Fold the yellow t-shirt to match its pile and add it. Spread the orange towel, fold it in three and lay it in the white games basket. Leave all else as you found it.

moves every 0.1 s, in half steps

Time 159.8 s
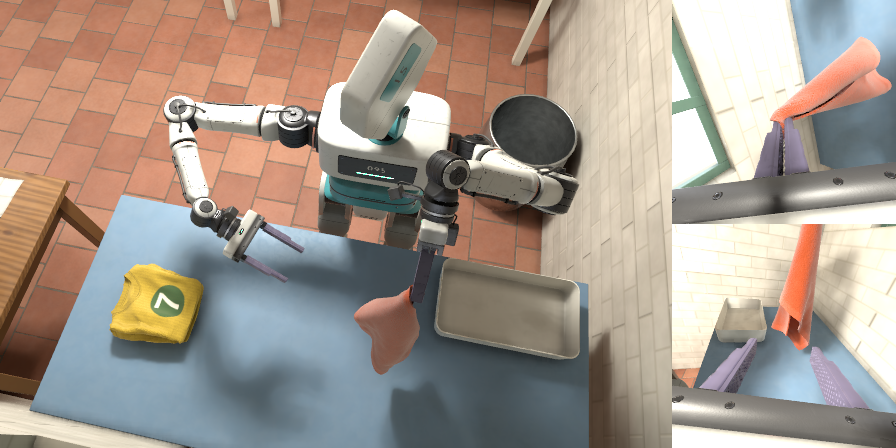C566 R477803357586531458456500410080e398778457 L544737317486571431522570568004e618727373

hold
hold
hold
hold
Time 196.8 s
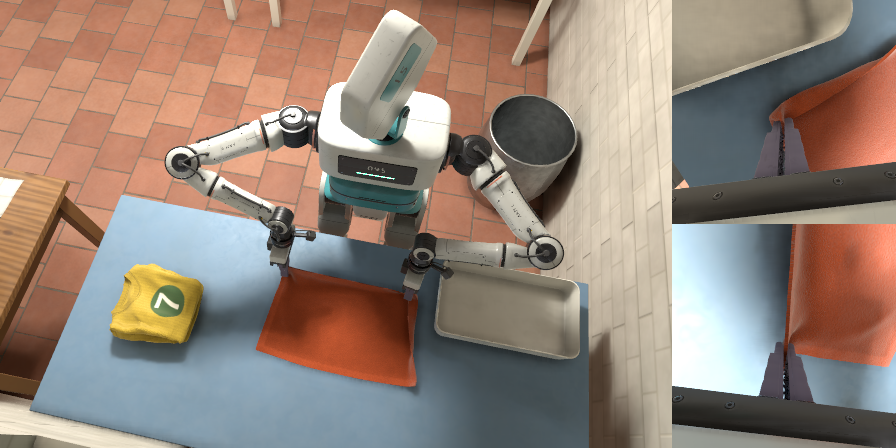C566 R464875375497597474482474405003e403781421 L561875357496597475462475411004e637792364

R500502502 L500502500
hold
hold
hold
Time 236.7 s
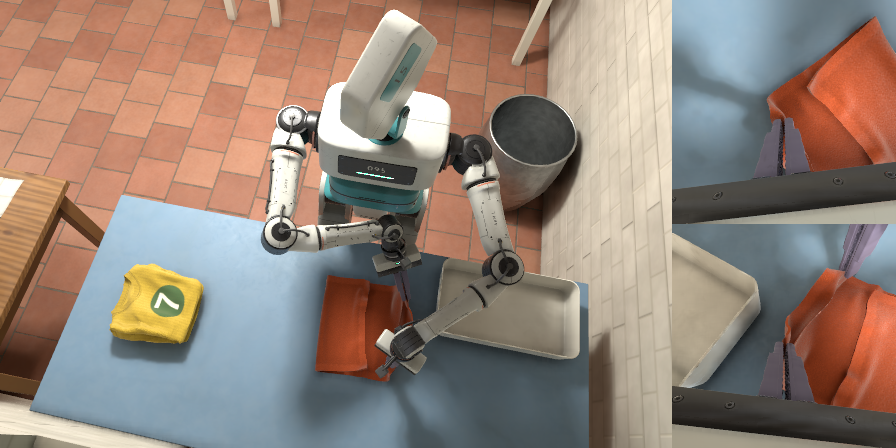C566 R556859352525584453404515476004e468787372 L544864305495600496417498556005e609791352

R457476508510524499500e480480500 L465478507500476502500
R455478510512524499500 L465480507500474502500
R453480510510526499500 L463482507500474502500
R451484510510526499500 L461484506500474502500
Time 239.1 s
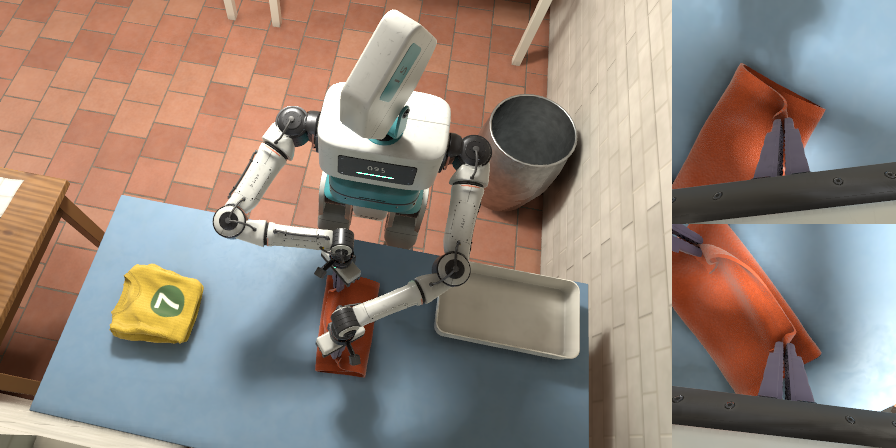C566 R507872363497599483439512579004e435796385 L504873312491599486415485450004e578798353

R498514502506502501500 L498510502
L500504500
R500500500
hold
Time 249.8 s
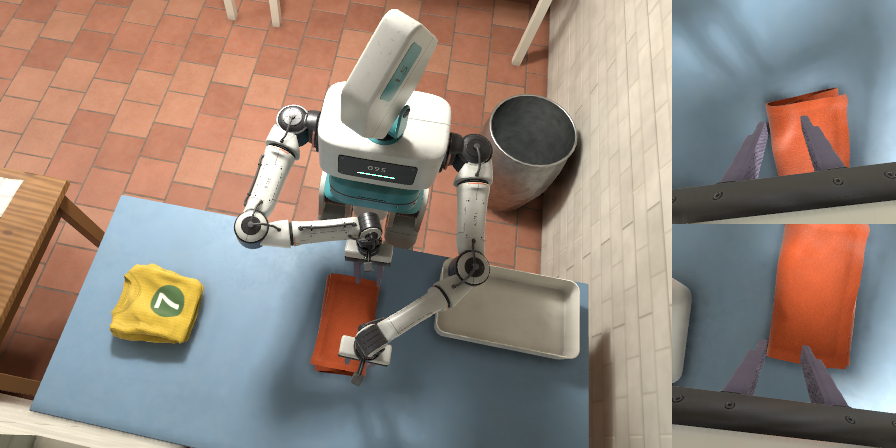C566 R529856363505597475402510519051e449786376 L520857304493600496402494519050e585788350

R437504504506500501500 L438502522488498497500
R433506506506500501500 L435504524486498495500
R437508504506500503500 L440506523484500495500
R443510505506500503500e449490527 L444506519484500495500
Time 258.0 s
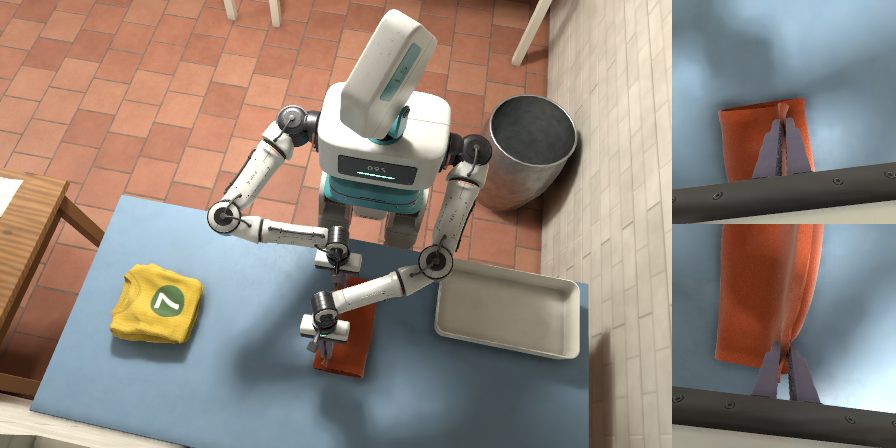C566 R508869364503599484402507519013e432793386 L498869311502596471402507518006e567792355

hold
L500500500
hold
R498502500 L500502500
R498506500 L498504500
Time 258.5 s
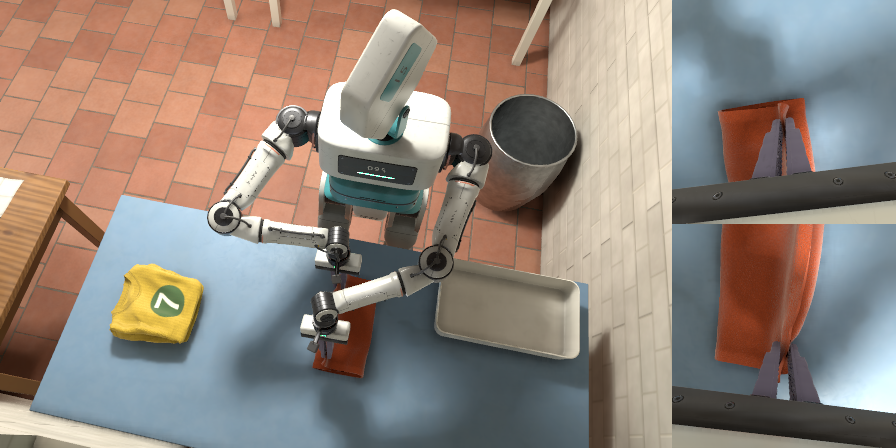C566 R507870364503599484402507519013e431793386 L498869311502596472402507518006e567793355

R496512502 L496510502
R494518501 L494514501
R492522501498498498500 L492516501
R494524501 L490516501
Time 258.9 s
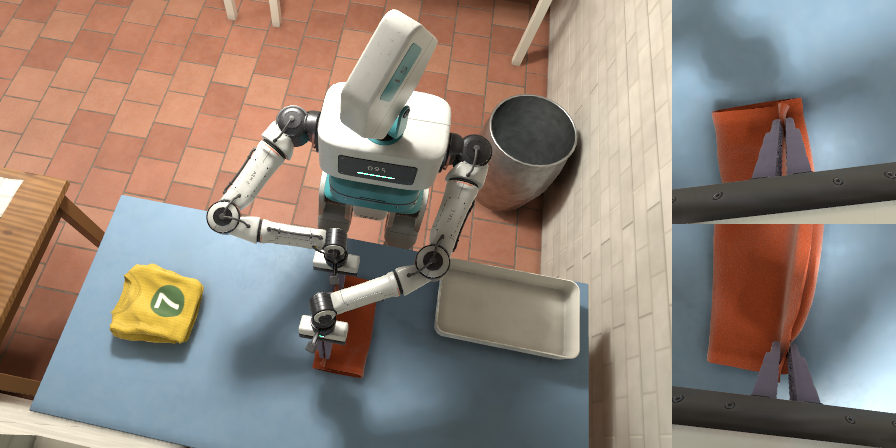C566 R506873364504599484402507519013e430795387 L497872311502596472402507518006e565794356

R494520501 L492516503
R494518501 L494514501
R496514500 L494510501
R498508500 L496506502500502500540
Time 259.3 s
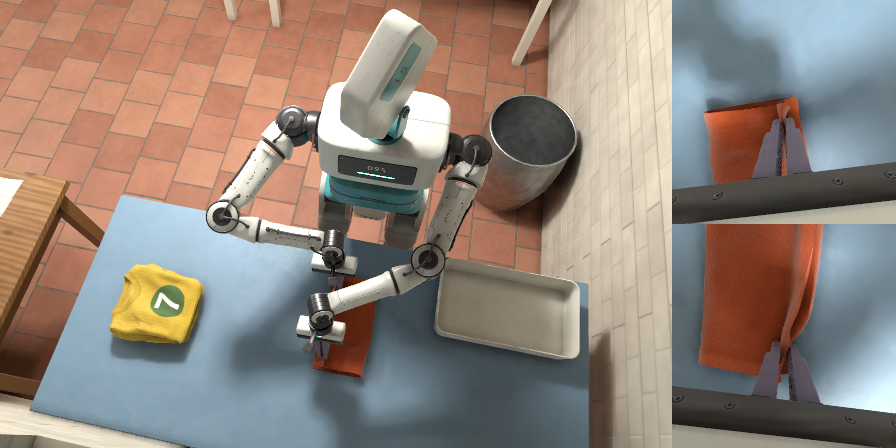C566 R505877365505598483402508518012e429797389 L495875312502596472402507518006e563795358

L500504500500502500540
R500502500 L500502500500500500540
L500500500500498500540
L500500500500500500540
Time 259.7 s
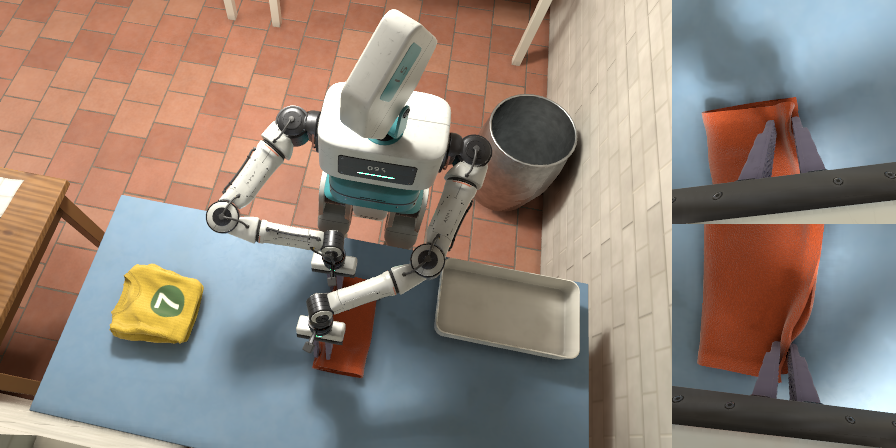C566 R505877365505598483402508518012e429797389 L495875312502596472402507518036e563796358

L500500500500500500531
hold
R500500500
hold
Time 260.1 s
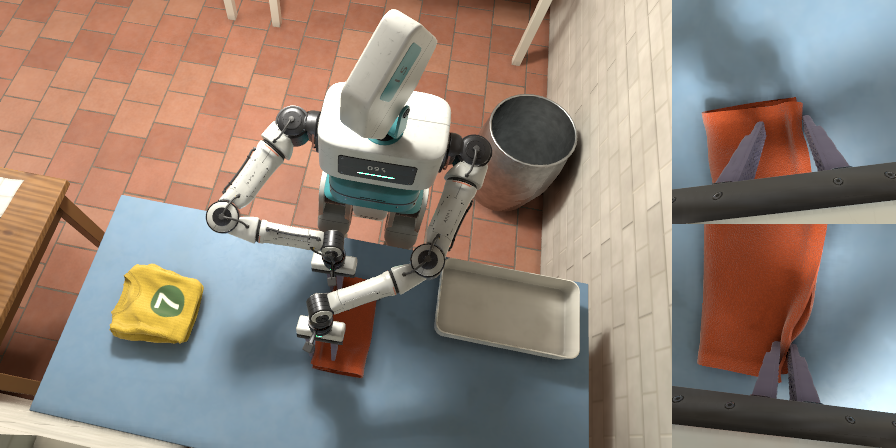C566 R505877365505598483402508518012e429797389 L495875312502596472402507518056e563796358

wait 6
L500498500
L498496502
L496492504498500498500
L491488505496500496500
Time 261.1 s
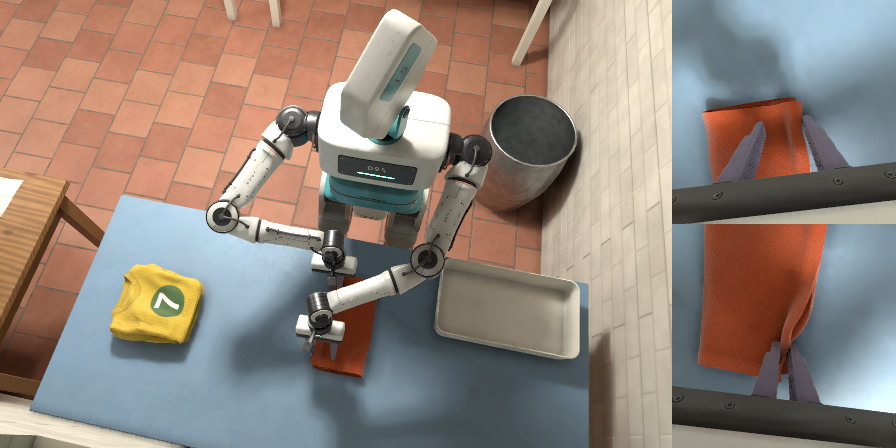C566 R505877365505598483402508518012e429797389 L495874312502596471402508518056e562795358

L489486507497502494500
L489484509497502494500
L491486507495500493500
L491488505497500494500
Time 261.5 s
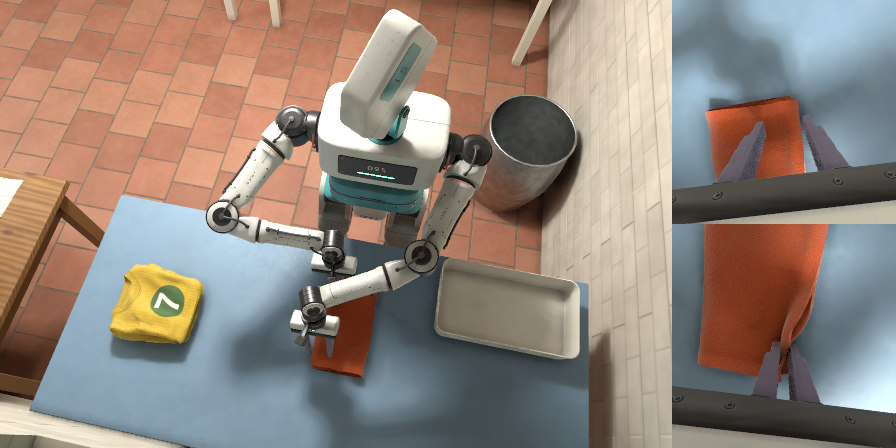C566 R505877365505598483402508518012e429797389 L492871314506595469403512519056e558793360

L496492504498500496500
L496494504498500498500
hold
hold
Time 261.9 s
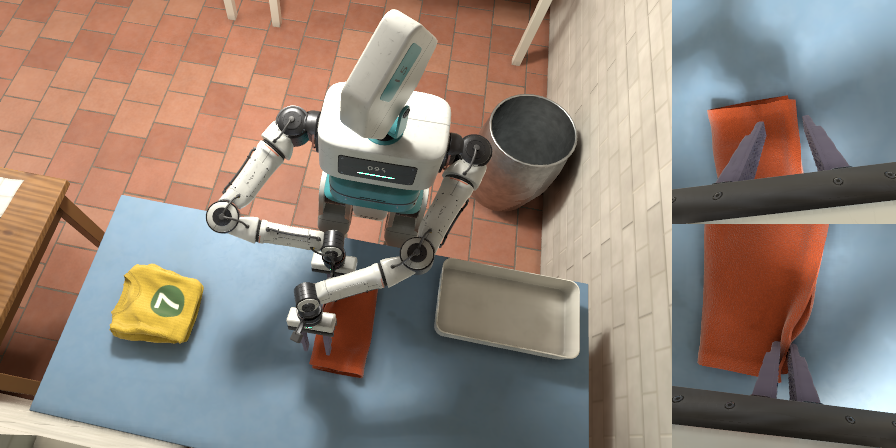C566 R505877365505598483402508518012e429797389 L491869315509594467403516519056e556792361

hold
L500502500
L500506500
L500510500
L500514500
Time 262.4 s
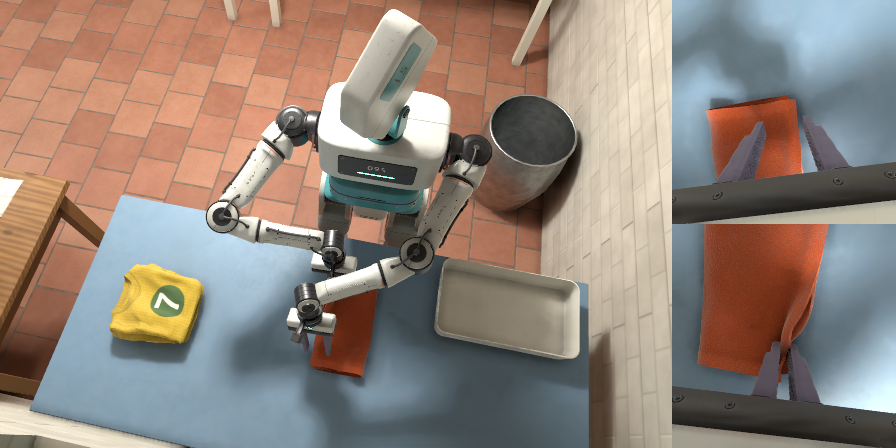C566 R505877365505598483402508518012e429797389 L491871315509594467403516519056e555793361

L500518502
L500518502
L500518502
L500516502
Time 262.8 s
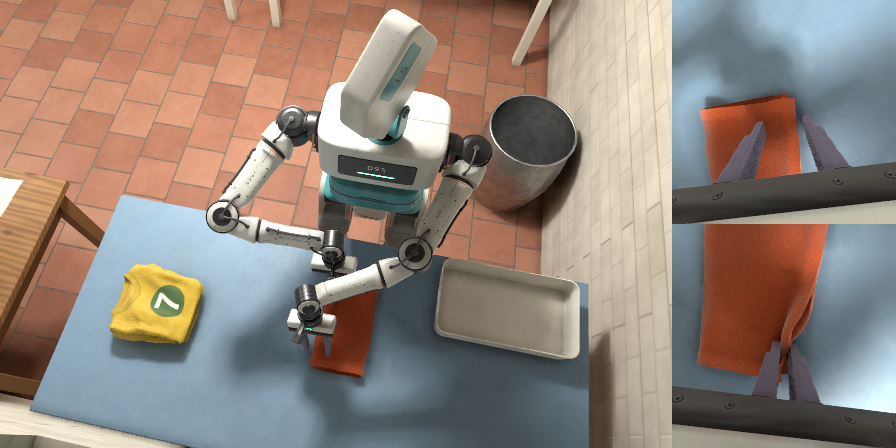C566 R505877365505598483402508518012e429797389 L491874315509594467403516519056e555795362

L498510500
L498506500
hold
hold
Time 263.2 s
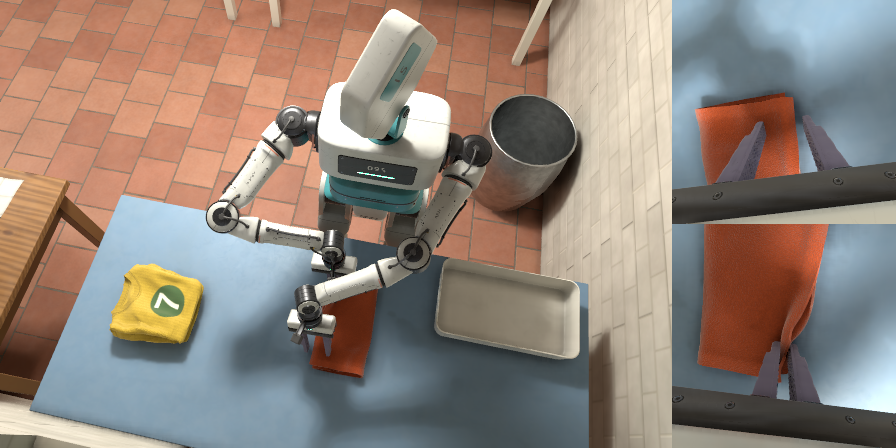C566 R505877365505598483402508518012e429797389 L491876315509594467403516519056e554796362

hold
hold
L502504498
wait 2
L500502500
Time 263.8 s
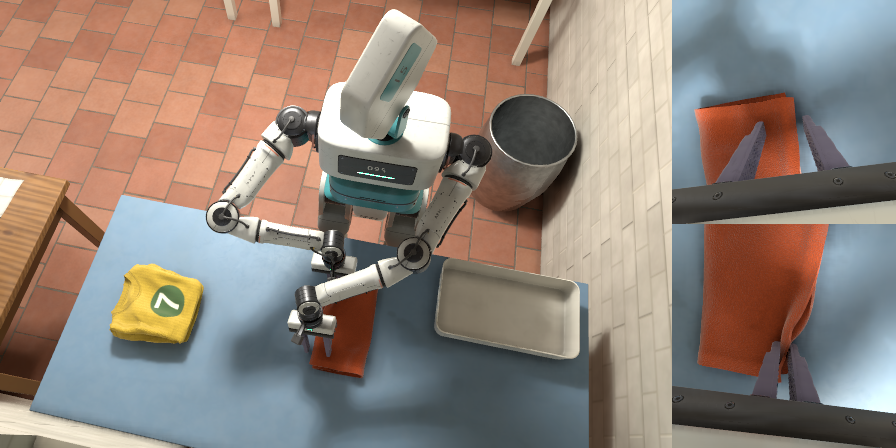C566 R505877365505598483402508518012e429797389 L491877315509594467403516519056e554796362

L500504498
L500506498
L500506498
L500506498
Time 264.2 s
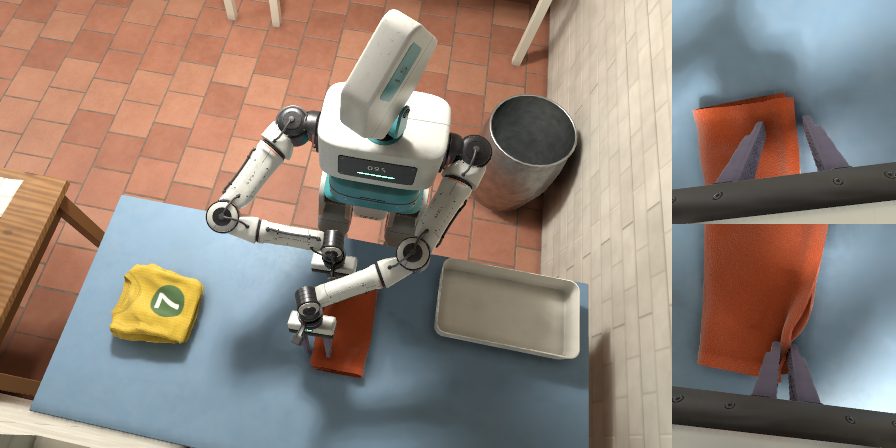C566 R505877365505598483402508518012e429797389 L492878314509594467403516519056e554797363

L500504498
L500504498
hold
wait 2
L502504498
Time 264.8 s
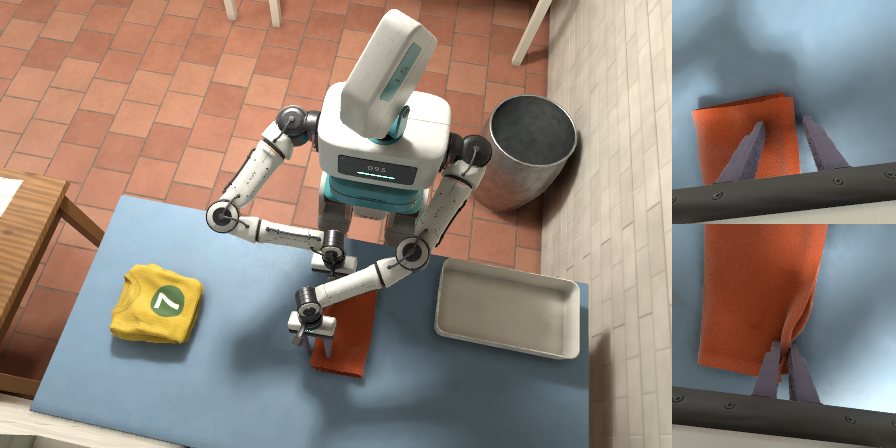C566 R505877365505598483402508518012e429797389 L492878314509594467403516519056e554797363

L504504498498500502494
L506504499
L508504497498500500488
L508504497496500498500
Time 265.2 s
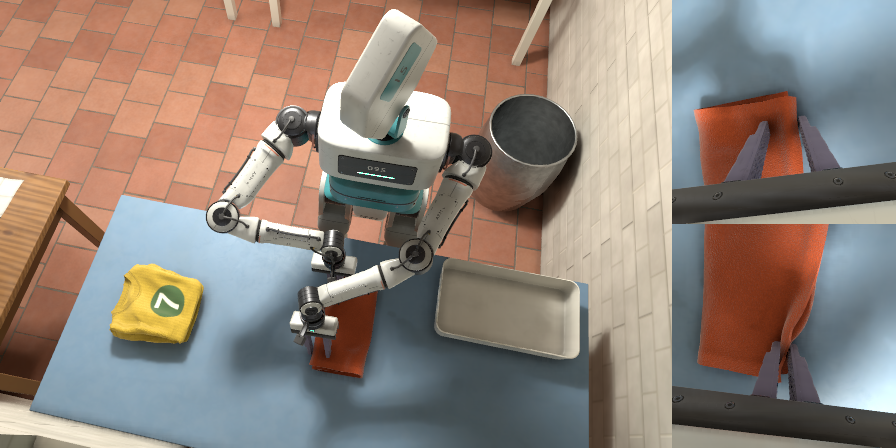C566 R505877365505598483402508518012e429797389 L493878314508593465403515518044e556797362

L504504498498500500493
L506504499
L506504499500500502494
L506506499
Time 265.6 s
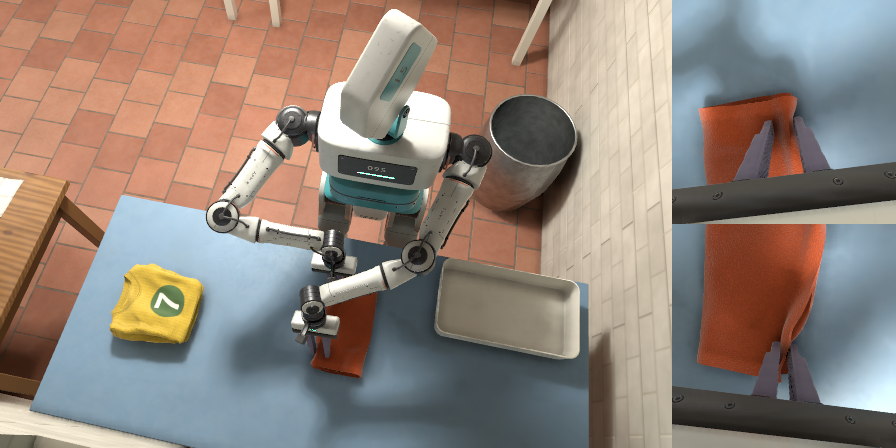C566 R505877365505598483402508518012e429797389 L494878314508593464403515518031e557797361

L504506498500500500494
L506506499
L506508499500500500494
L506508499
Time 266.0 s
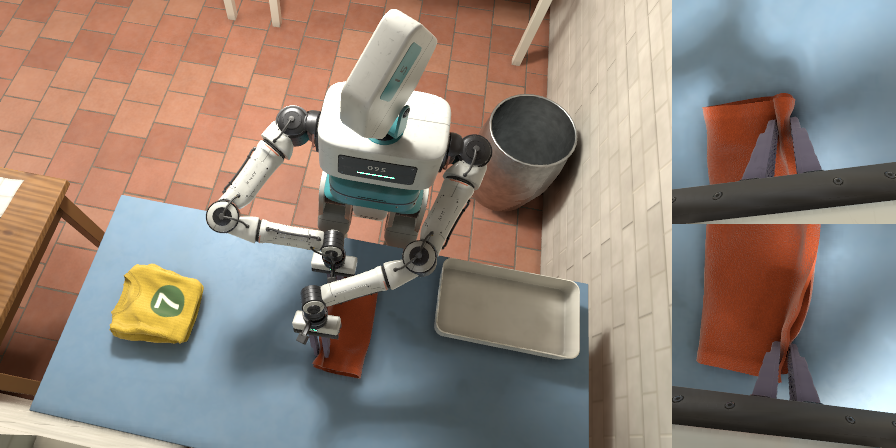C566 R505877365504598483402508518012e429797389 L495878314508593463403516518020e558797360

L504508498502500500493
L506510499
L506510499502500502493
L506510499500500502493
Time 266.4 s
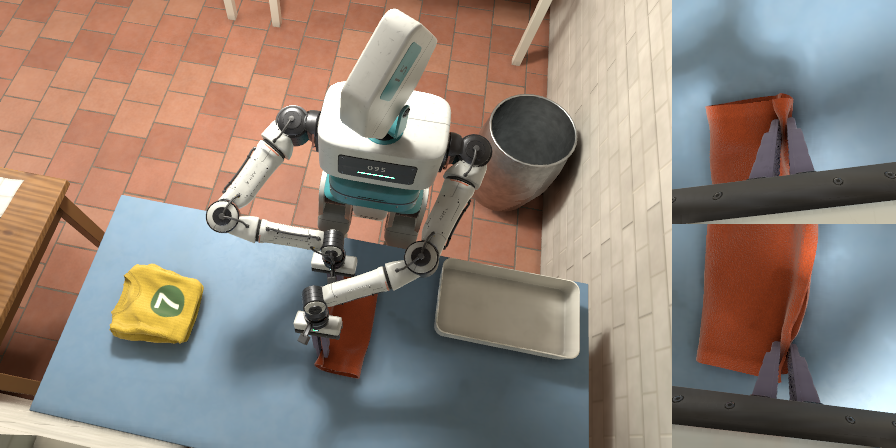C566 R505877365505598483402508518012e429797389 L495878313508593464403515519010e559797360

L504512498500500500495
L504512498502498500495
L504512498502498500500
hold
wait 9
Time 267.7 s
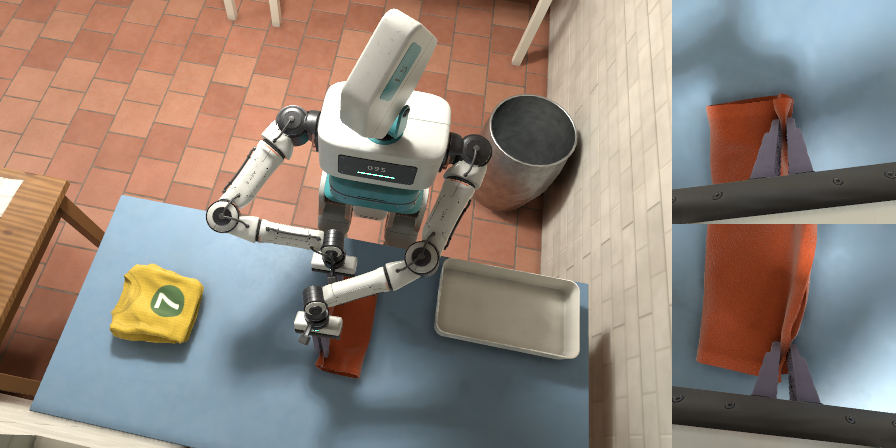C566 R505877365504598483402508518012e429797389 L495878313508593464403515518009e560797360

R500498500 L504508498
R502496498 L504506498
R504490498 L506500499
R504486498e509486491 L508492499502500502500
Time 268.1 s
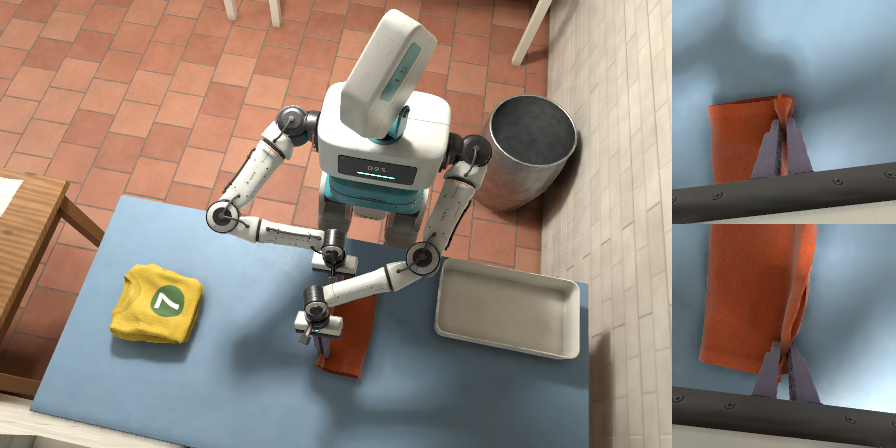C566 R505876365504598483402508518013e429796388 L496877313508593464403515518008e560796359

R506482499 L508484499504500502500
R506478499 L508480499504500502500
R506476499500500502500 L506476499502500504500
R506478499 L506476497502498504500
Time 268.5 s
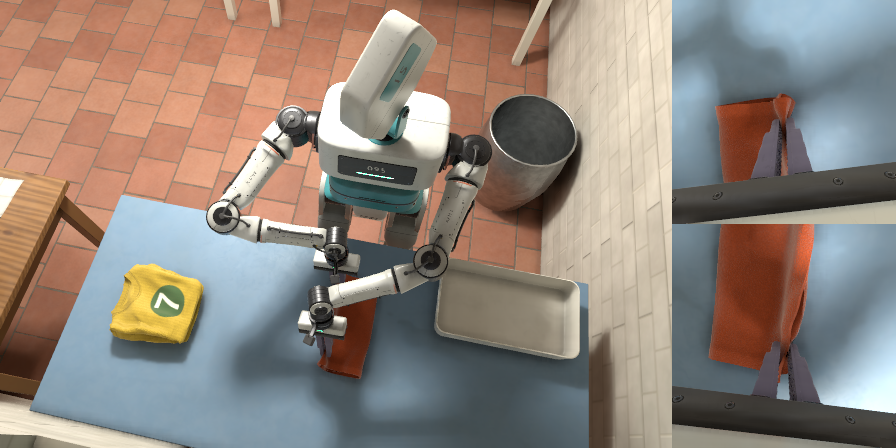C566 R507871364503599483402507518013e431793387 L498873313505594466403512519008e564794357

R508480499 L506478499
R506484499 L506482501504500502500
R502490498 L504488500
R502494500 L502494498
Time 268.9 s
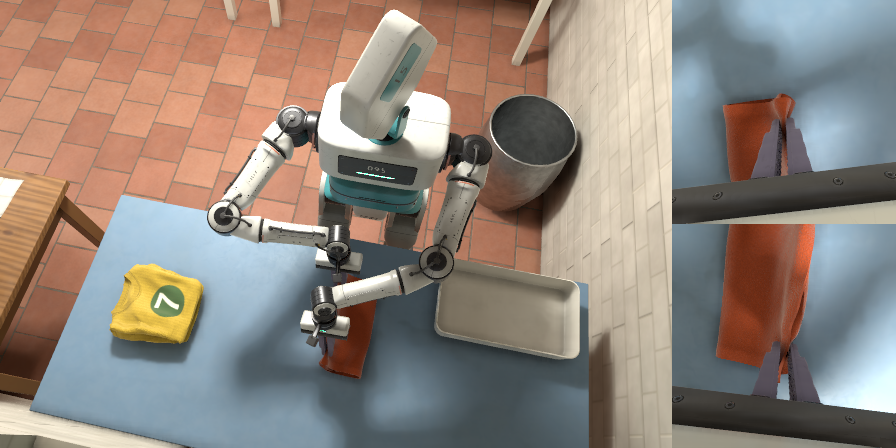C566 R508868364503599483402506518013e432792385 L499869313504595468402510519008e567792355

hold
L500498500
R500500500
hold
hold
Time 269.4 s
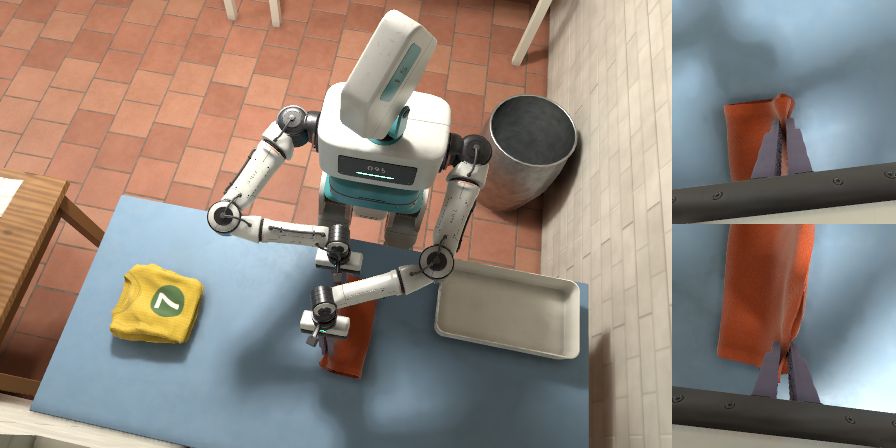C566 R508867364503599483402506518013e432792385 L499869313504595468402511519008e567792355

R502494498 L502496498
R506488499 L504488498
R512478497 L508474497
R516466495 L514462495
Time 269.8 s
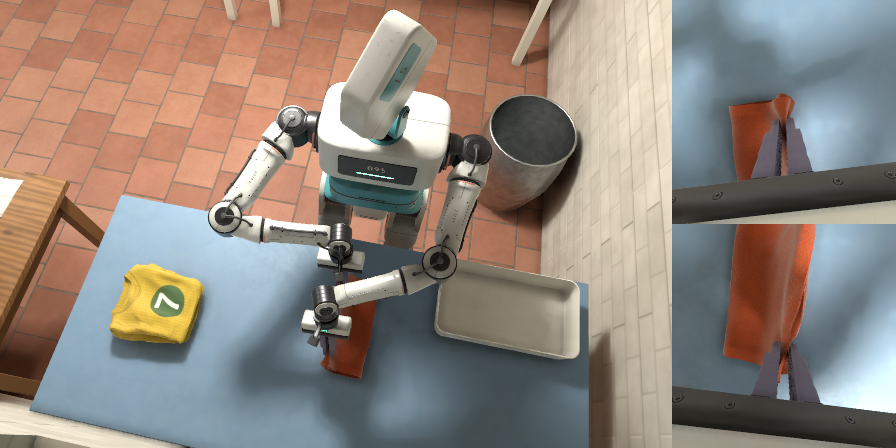C566 R510864364503599483402507518013e433790384 L500865312504595468402511519008e569791354

R520458496 L519452494
R523454494 L523450492
R523452494 L525448492
R523450494 L527448492
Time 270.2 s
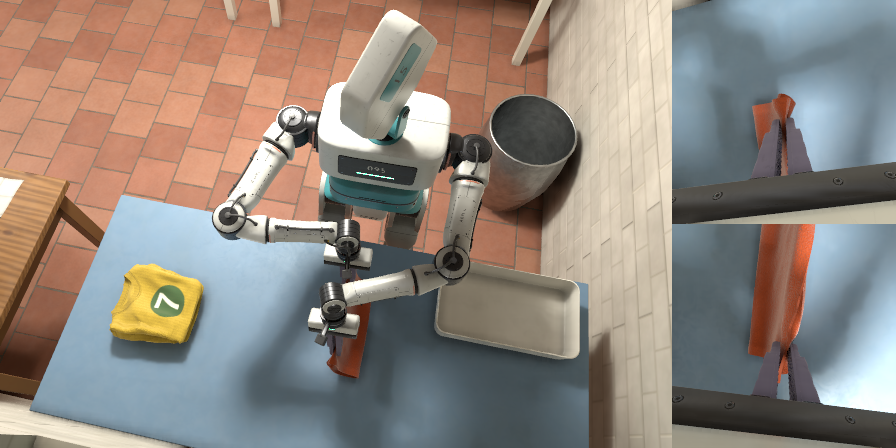C566 R515853362503599483402506518013e437786381 L505853311504595468402510519008e574785352

R523450492500498500500e521470486 L529448493500496500500
R523450492500494500500e517464488 L529450491500494500500
R523448492500492500500e521466488 L531452491500492500500
R523446492500490500500 L533450491500490502500
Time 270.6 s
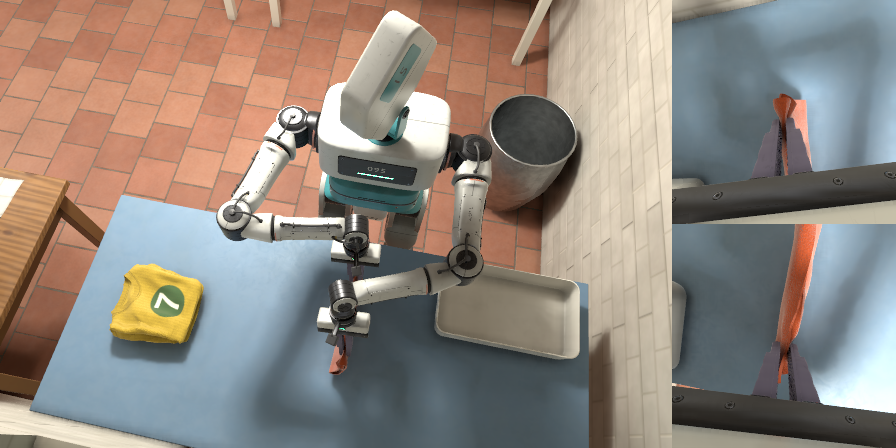C566 R520842361504599483401506514012e442779378 L512842309505594468401510514008e581779350

R523446492500490500500 L535450491502490502500
R523450492500490500500 L539454490502490500500
R521456490498490500500 L539458490500492500500
R519462492498488500500 L541462492500490500500
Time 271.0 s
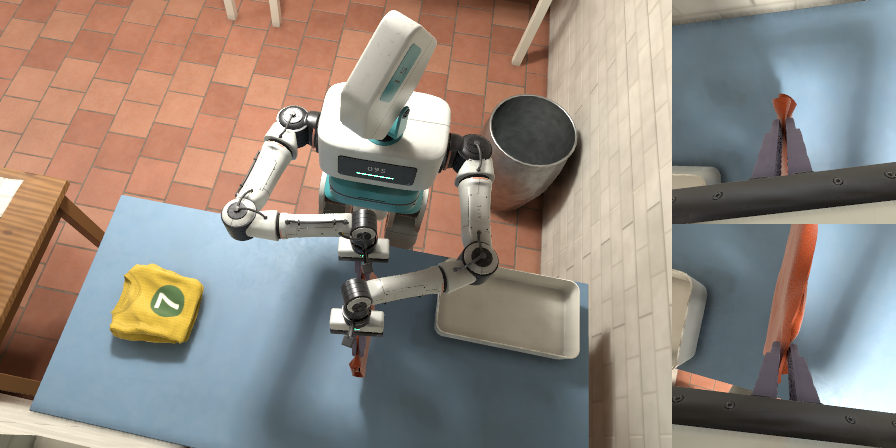C566 R524831359505598483400506506012e446773376 L521832307506595468401509507008e587774349

R519464490498484500500 L543466494500486500500
R517466490500480500500 L545468492500480502500
R515468487500478500500 L549470492500478502500
R515470487498478502500 L553470493500478502500
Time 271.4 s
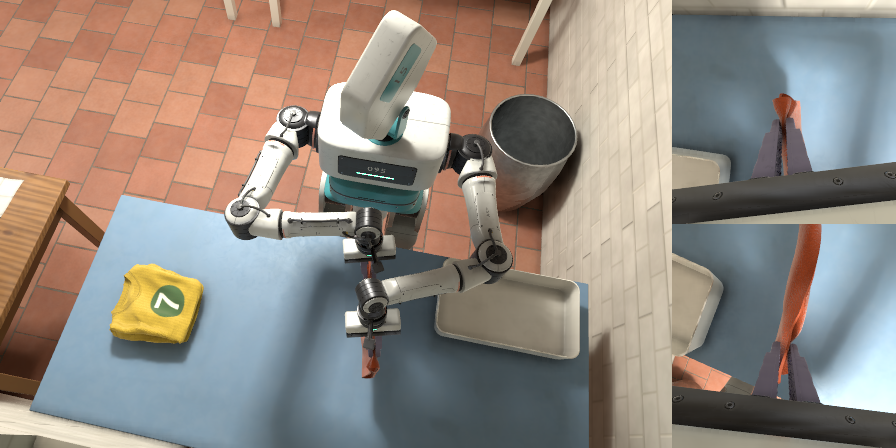C566 R528824356507598484401506490012e449770376 L531825305509595469401508493008e595771349

R515472487498478502500 L553470493500478502500
R515474485498480500500 L555472493500476502500
R513476485498480500500 L557476493502476502500
R515480485498478502500 L557478493502478502500
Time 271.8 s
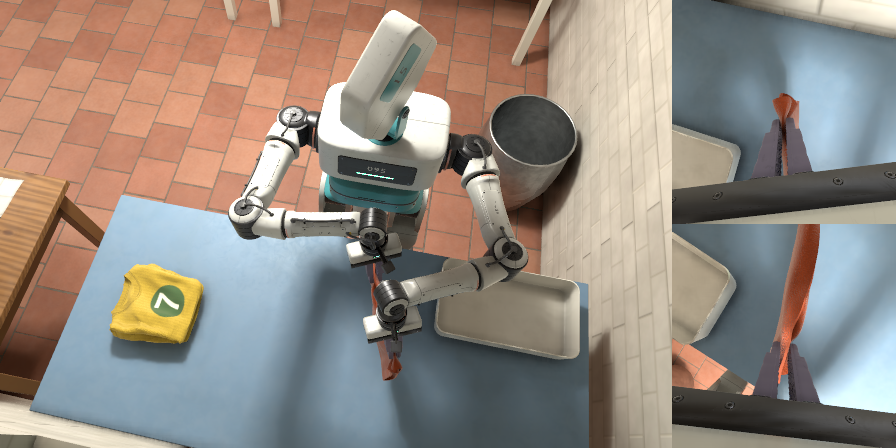C566 R531818353509598484404505474012e452767375 L543819304512595472403505476007e603769350

R518482484498478502500 L557480493500478502500
R518484484498478500500 L557482495500478502500e537478509
R518488484498478500500 L557486495500478500500e537476511
R518490482498478500495 L557488495500476500500
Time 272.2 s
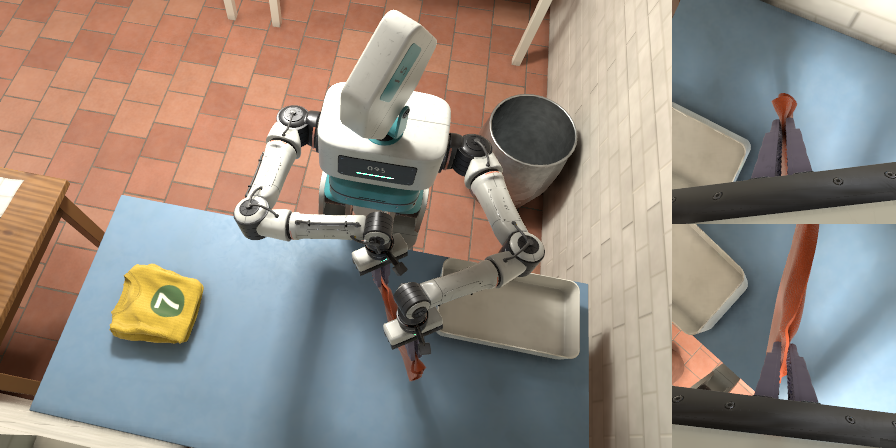C566 R535815350511598484409504460010e455766374 L554816303515595473407504462007e611765352

R520490480498478502495 L559490495500476502500
R522490480500478502495 L559490495500476502500
R524492480500478500500 L558490497500476502500e537484515
R524492478498478500500 L556492499500476502500e537480517
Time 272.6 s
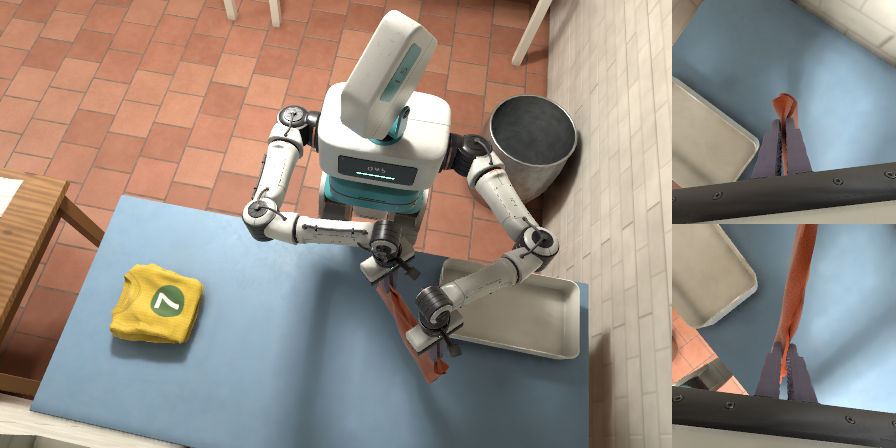C566 R540813345513598486418503443009e461765373 L569814302518595476417502444007e619763355

R524494476498478500500 L558492501500476502500
R524494474498478500500 L560494502500476502500
R524496474498478502500 L560494500500476502500
R526496474498478502500 L560494502500478502500
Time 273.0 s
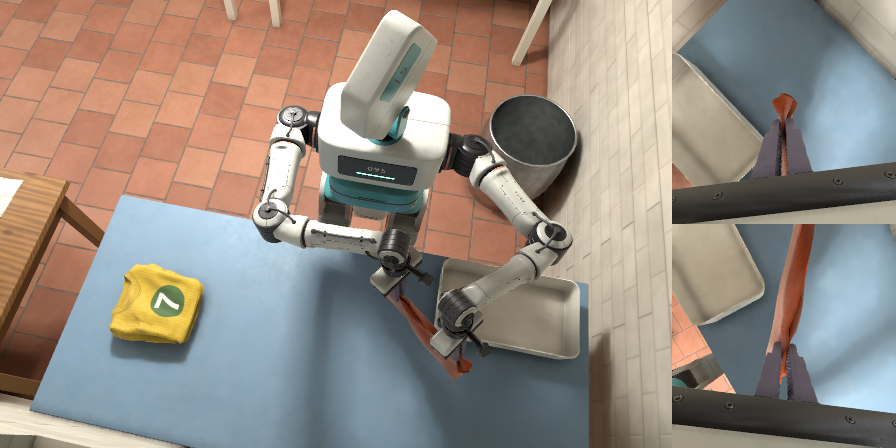C566 R546812340514598487428501431009e467765372 L582812302520596480428501431007e627763358

R524496476498480500500 L556496503500480502500
R522498480498482500500 L548498502500482500500
R513500485498488500500 L532500501500486500500
R509500493498492500500 L518500500500490500500
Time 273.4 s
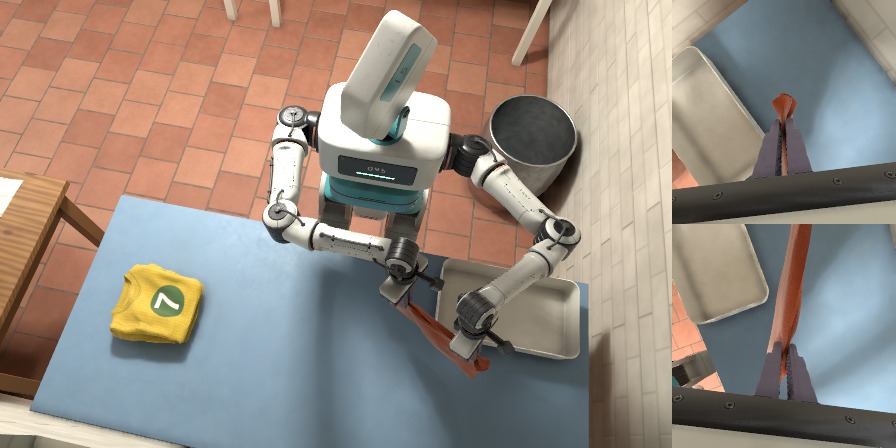C566 R550812336515598488436500423009e473765372 L590812303521596482436500423007e633763361

R502500496500496500500 L510500501
R500500500 L504500500
hold
hold
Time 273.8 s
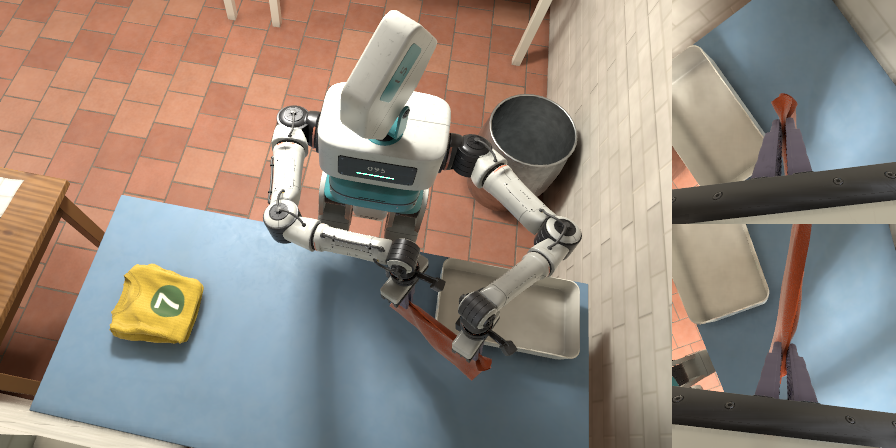C566 R550812335515598488437500423009e473765372 L591812303522596483437500422007e633763362

hold
B497500500
B487500500
R500498502 B472500500
